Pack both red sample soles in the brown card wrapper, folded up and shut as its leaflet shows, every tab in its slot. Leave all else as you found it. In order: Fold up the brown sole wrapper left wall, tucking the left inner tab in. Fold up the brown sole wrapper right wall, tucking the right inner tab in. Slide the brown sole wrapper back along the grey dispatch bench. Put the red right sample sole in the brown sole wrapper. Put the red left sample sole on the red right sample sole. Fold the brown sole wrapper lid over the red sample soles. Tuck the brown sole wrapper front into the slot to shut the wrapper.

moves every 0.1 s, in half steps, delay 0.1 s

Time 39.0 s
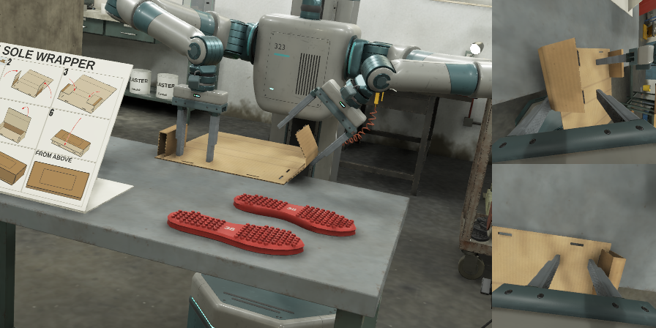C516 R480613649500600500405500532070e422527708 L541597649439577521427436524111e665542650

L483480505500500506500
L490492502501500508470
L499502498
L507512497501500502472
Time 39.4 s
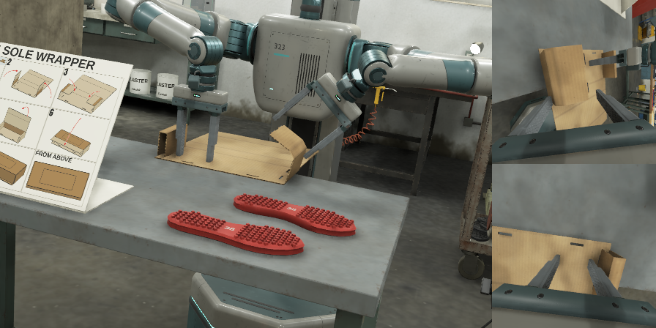C516 R480613649500600500405500532070e422527708 L538594650436574521430433524082e664542650

L516522496501500497500
L522532495500500494500
L523538493498500490500
L523538493495500487500e503496501
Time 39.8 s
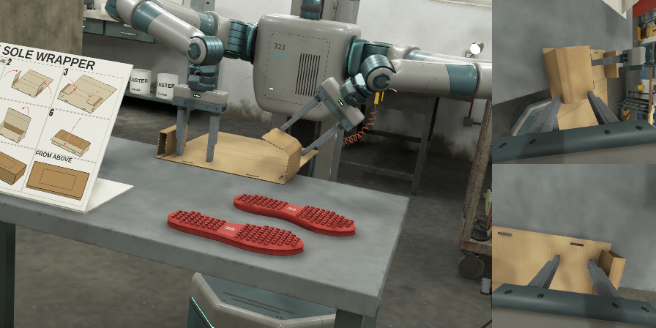C516 R480613649500600500405500532070e422527708 L540597649437575521429433523068e666544651

L518536492495500487500
L517532495496500486500
L512528497496500484500
L510522498495500483488
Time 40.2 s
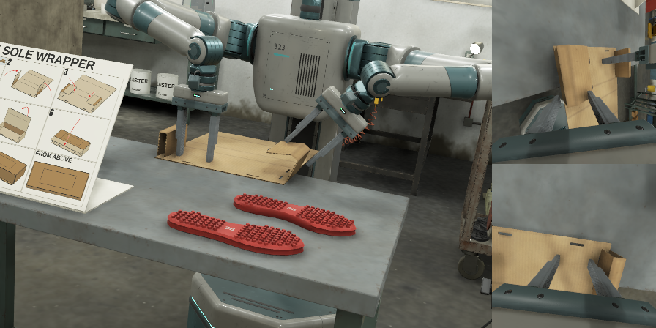C516 R480613649500600500405500532070e422527708 L544603648442579519425439525068e666543651

L506514498494500481500
L504510498494500481475
L502506499493500479500
L500504500493500477490
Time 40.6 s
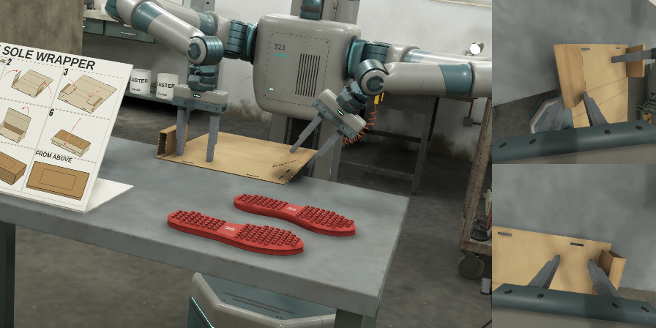C516 R480613649500600500405500532070e422527708 L546606647452586516418449527041e661540648

L496500502490500472490
L494496500489500468490e429450469
L492496501490500465490
L492496501489500463492
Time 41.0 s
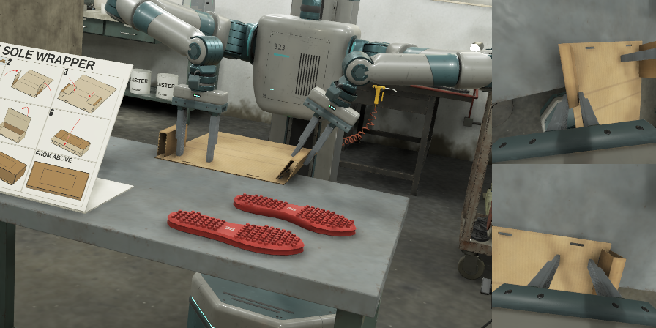C516 R480613649500600500405500532070e422527708 L546606647464593512412463529024e654535644

L490498502489500463500
L490500502489500463500
L492502501489500463500
L492504501489500463500e395454483
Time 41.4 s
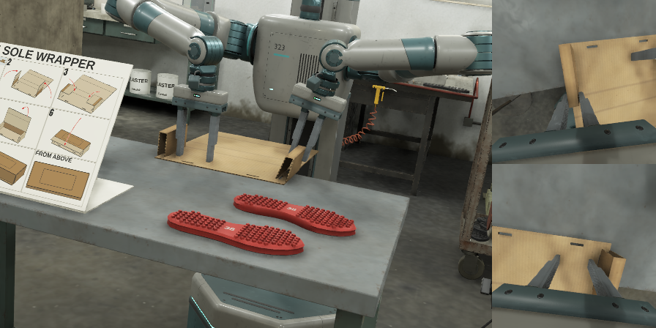C516 R480613649500600500405500532070e422527708 L544605648484598506407483531025e639527640

L496510502490500472500
L498516501
L502520499
L498524501
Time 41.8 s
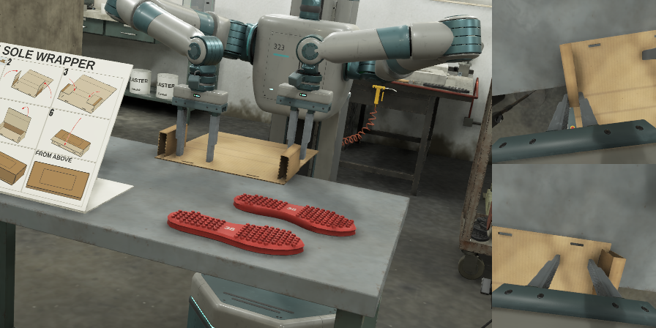C516 R480613649500600500405500532070e422527708 L543606648501600500405501531022e625520638

L498526501
L496530502
L494534502503500501490
L493534503503500501509
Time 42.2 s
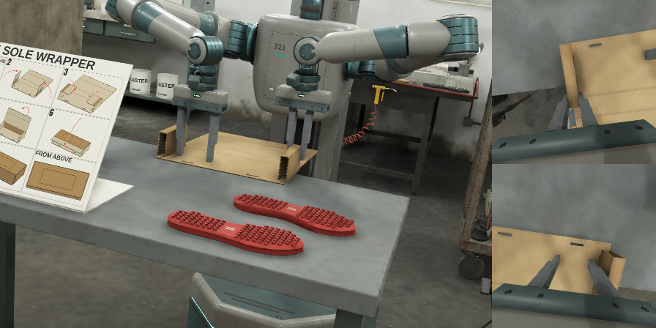C516 R480613649500600500405500532070e422527708 L543606648501600499405502531022e624521638

L493536503503500503510
L491540504
L493540503
L494540502
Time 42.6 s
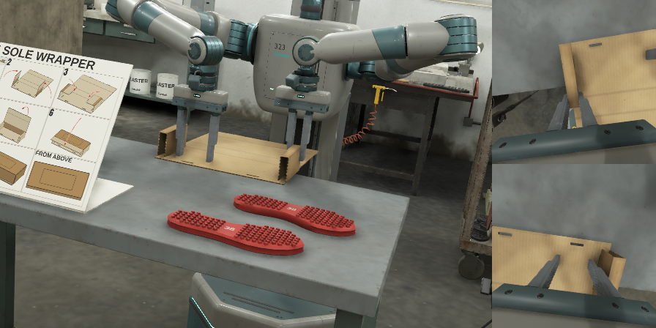C516 R480613649500600499405500532070e422527708 L543607648502600498405502531022e623521637

L500514500502500504490
L504496500501500502512
L501488502
L498482501
